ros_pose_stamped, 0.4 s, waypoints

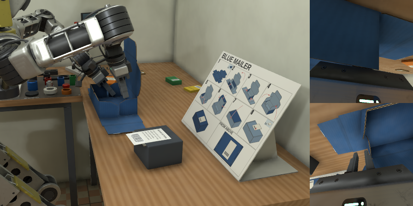R 430 -90 108, 25 3 -97, 15 99 6, 19. L 479 163 25, 60 -11 -79, 16 99 -1, 3. Base. Camera -49 -1215 527, 44 82 -35, 88 -47 2
right_pose: {position: {x: 0.4299, y: -0.0897, z: 0.1081}, orientation: {x: 0.078, y: 0.989, z: 0.023, w: 0.122}}
right_gripper: {position: 0.0194}
left_pose: {position: {x: 0.4785, y: 0.1630, z: 0.0252}, orientation: {x: 0.074, y: 0.944, z: -0.033, w: 0.321}}
left_gripper: {position: 0.0025}
base: {forward: 0.0000, left: 0.0000, turn_left: 0.000}

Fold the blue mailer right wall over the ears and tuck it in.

right_pose: {position: {x: 0.4205, y: -0.1827, z: 0.1273}, orientation: {x: 0.077, y: 0.988, z: 0.117, w: 0.060}}
right_gripper: {position: 0.0004}
left_pose: {position: {x: 0.4791, y: 0.1651, z: 0.0293}, orientation: {x: 0.051, y: 0.943, z: -0.091, w: 0.317}}
left_gripper: {position: 0.0000}
